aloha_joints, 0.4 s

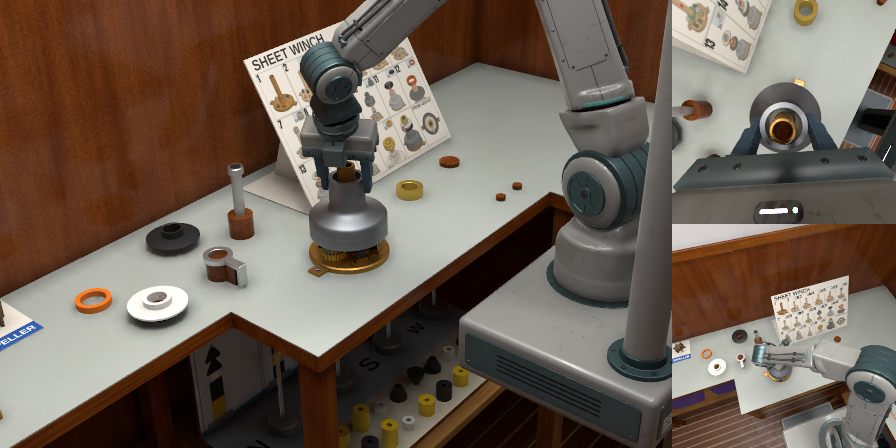R joints 12 19 49 120 -40 58 -56, 443 141 132, 16 -29 -94, -89 -47 0, 58. Torso joints 492. Base. Camera -462 1132 806, 60 -64 -49, -74 -67 -4
[0.208, 0.325, 0.864, 2.097, -0.706, 1.011, -0.979, 0.53, 0.492, 0.000, 0.000, 0.000]

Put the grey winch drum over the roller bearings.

[0.167, 0.379, 0.826, 2.133, -0.775, 0.961, -0.898, 0.41, 0.492, 0.000, 0.000, 0.000]
